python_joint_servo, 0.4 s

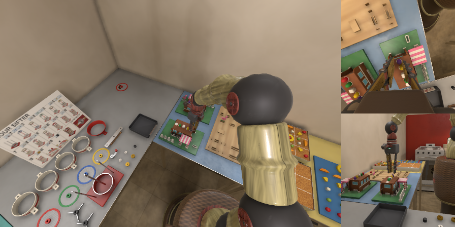R joints -18 12 35 95 0 38 141, 537 163 142, 0 -1 -100, -84 54 0, 25. Torso joints 273. Base. Camera 50 210 935, 57 12 -81, 21 -98 0
arm.servo_j([-0.312, 0.217, 0.608, 1.657, -0.008, 0.655, 2.458])
arm.gripper.move(0.025)
torso.move(0.273)
base.move(0.000, 0.000, 0.000)

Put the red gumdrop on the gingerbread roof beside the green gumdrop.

arm.servo_j([-0.168, 0.239, 0.566, 1.600, -0.006, 0.730, 2.177])
arm.gripper.move(0.030)
